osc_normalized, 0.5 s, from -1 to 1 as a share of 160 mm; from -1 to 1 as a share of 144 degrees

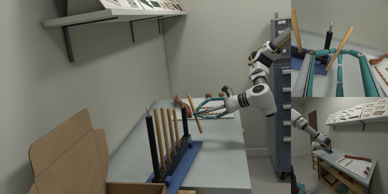R 613 -172 140, 89 -36 -28, -42 -89 -19, 7, tips 0 -18 199, 4 4 199, -4 4 199. Base. Camera 689 1027 560, 12 -96 -25, -99 -8 -14

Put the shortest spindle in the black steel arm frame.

[0.370, 0.331, 0.059, -0.082, -0.058, 0.041, 0.95, 0.000, 0.000, 0.000, 0.000, 0.000, 0.000, 0.000, 0.000, 0.000, 0.000, 0.000, 0.000]
